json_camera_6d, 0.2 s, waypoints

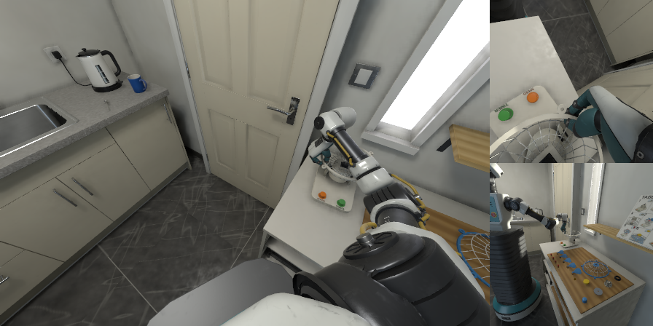R 339 2 761, 51 60 62, -85 25 46, 0, tips 17 41 123, 24 47 125, 7 46 125, -11 43 56, -22 42 51. Base. Head -26 47. Camera 705, 0 -67 -74
{"arm": {"position": [0.339, 0.002, 0.761], "rotation": [-0.126, 0.760, -0.638, -0.851, 0.248, 0.463], "gripper": 0.000, "thumb": [0.017, 0.041, 0.123], "index": [0.024, 0.047, 0.125], "middle": [0.007, 0.046, 0.125], "ring": [-0.011, 0.043, 0.056], "little": [-0.022, 0.042, 0.051]}, "base": [0.000, 0.000, 0.000], "head": [-0.455, 0.822]}

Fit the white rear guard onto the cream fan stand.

{"arm": {"position": [0.340, 0.002, 0.761], "rotation": [-0.126, 0.759, -0.638, -0.851, 0.249, 0.463], "gripper": 0.000, "thumb": [0.017, 0.038, 0.123], "index": [0.024, 0.050, 0.126], "middle": [0.007, 0.048, 0.125], "ring": [-0.011, 0.042, 0.056], "little": [-0.021, 0.041, 0.051]}, "base": [0.000, 0.000, 0.000], "head": [-0.455, 0.821]}
